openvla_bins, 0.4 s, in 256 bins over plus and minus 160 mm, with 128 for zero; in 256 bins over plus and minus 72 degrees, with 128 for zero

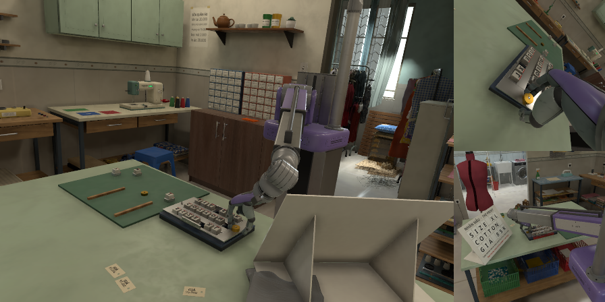R 35 230 943, -9 96 28, -75 -25 61, 34, tips 15 25 121, 24 72 123, 6 76 124, -9 32 78, -18 32 70. Base. Camera 518, 8 -96 -27

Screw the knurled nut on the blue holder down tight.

129 129 127 128 128 128 12 128 127 128 129 134 131 128 132 131 128 128 128 128 128 128 128 128 128
